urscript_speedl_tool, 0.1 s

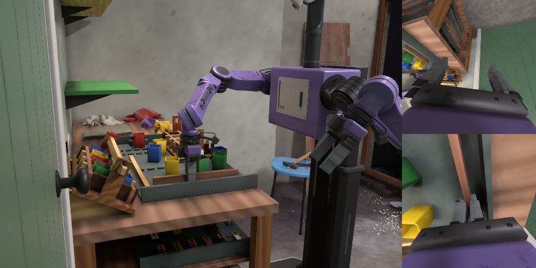R -33 417 1133, 0 100 0, 32 0 -95, 11. L 310 260 837, -57 82 5, -8 0 -100, 94. Base. Camera 470, 0 23 97, 100 -1 0

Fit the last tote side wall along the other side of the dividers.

speedl(in_tool([0.031, -0.069, -0.211, 0.00, -0.01, -0.17]), a=5) # right
rq_move(238) # right
speedl(in_tool([0.000, 0.000, 0.000, 0.00, 0.00, 0.00]), a=5) # left
rq_move(0) # left
set_base([0.000, 0.000, 0.00])
